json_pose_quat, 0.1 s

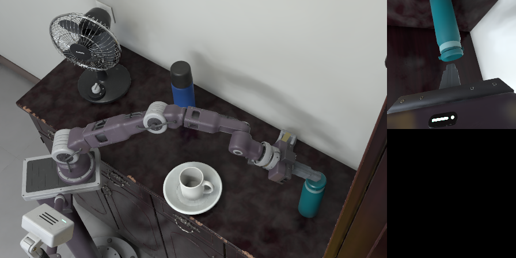R 834 -244 229, 83 -27 -49, 31 95 0, 0. Camera 454 -939 1556, 3 57 -82, 99 -15 -6
{"arm": {"position": [0.834, -0.244, 0.229], "rotation": [0.497, 0.134, 0.854, -0.078], "gripper": 0.000}}

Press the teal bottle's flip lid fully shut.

{"arm": {"position": [0.832, -0.248, 0.226], "rotation": [0.493, 0.138, 0.855, -0.078]}}
